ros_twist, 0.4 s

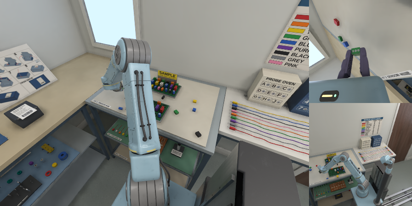R 501 -435 76, 26 -61 -75, -40 64 -66, 19. Base. Head -63 43. Camera -22 111 626, 33 -65 -68, -89 -45 0

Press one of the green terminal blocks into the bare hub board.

twist: {linear: {x: -0.197, y: -0.028, z: 0.012}, angular: {x: -0.76, y: 1.48, z: 0.96}}
gripper: {position: 0.000}
cmd_vel: {linear: {x: 0.000, y: 0.000}, angular: {z: 0.000}}
head: {pan: 0.00, tilt: 0.00}
